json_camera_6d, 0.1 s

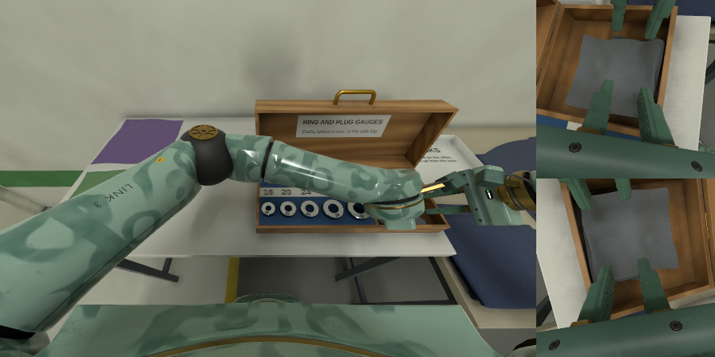R 399 61 436, -34 27 90, -2 -96 28, 27. L 315 66 434, 61 21 76, 2 96 -27, 27. Base. Head 0 54. Camera 480, 0 -58 -81
{"right": {"position": [0.399, 0.061, 0.436], "rotation": [-0.942, -0.077, -0.327, -0.021, -0.958, 0.284], "gripper": 0.027}, "left": {"position": [0.315, 0.066, 0.434], "rotation": [0.790, -0.181, -0.586, 0.017, 0.962, -0.274], "gripper": 0.027}, "base": [0.000, 0.000, 0.000], "head": [0.001, 0.949]}

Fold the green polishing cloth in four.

{"right": {"position": [0.397, 0.049, 0.423], "rotation": [-0.942, -0.102, -0.320, -0.021, -0.933, 0.359], "gripper": 0.027}, "left": {"position": [0.307, 0.058, 0.420], "rotation": [0.790, -0.221, -0.572, 0.017, 0.940, -0.341], "gripper": 0.027}, "base": [0.000, 0.000, 0.000], "head": [0.002, 0.949]}
